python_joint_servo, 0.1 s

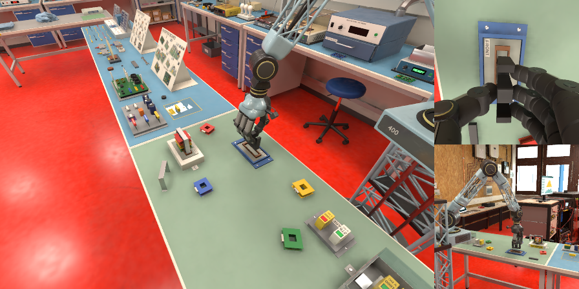R joints 52 34 25 119 -23 28 -28, 558 -285 99, 7 2 -100, 95 29 7, 14, tips 0 -23 175, 30 13 178, 0 14 178, -30 14 178. Torso joints 567. Base. Camera 826 325 653, -15 -72 -68, -97 23 -3
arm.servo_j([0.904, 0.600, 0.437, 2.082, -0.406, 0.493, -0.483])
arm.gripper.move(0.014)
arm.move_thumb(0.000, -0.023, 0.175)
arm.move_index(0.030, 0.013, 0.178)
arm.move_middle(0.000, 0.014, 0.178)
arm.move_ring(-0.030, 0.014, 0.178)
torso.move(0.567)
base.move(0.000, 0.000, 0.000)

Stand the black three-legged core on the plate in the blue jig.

arm.servo_j([0.901, 0.602, 0.434, 2.079, -0.414, 0.499, -0.490])
arm.gripper.move(0.000)
arm.move_thumb(0.000, 0.000, 0.165)
arm.move_index(0.030, 0.002, 0.173)
arm.move_middle(0.000, 0.002, 0.173)
arm.move_ring(-0.030, 0.002, 0.173)
